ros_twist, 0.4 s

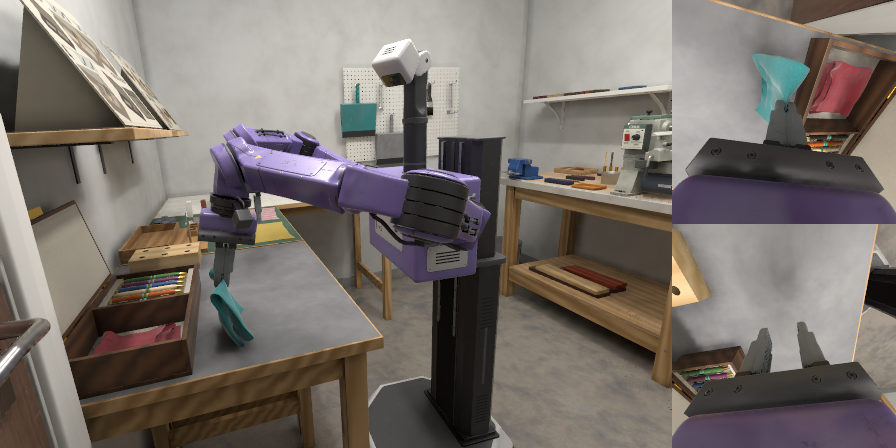R 492 -113 142, 0 0 -100, -100 -6 0, 38. L 552 250 120, 23 2 -97, 97 6 23, 4. Base. Camera 487 905 376, -22 -94 -26, -97 24 -5

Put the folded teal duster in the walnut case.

right_twist: {linear: {x: 0.000, y: 0.000, z: 0.000}, angular: {x: 0.00, y: 0.00, z: 0.00}}
right_gripper: {position: 0.038}
left_twist: {linear: {x: 0.198, y: 0.009, z: -0.039}, angular: {x: 0.01, y: -0.31, z: 0.01}}
left_gripper: {position: 0.000}
cmd_vel: {linear: {x: 0.000, y: 0.000}, angular: {z: 0.000}}
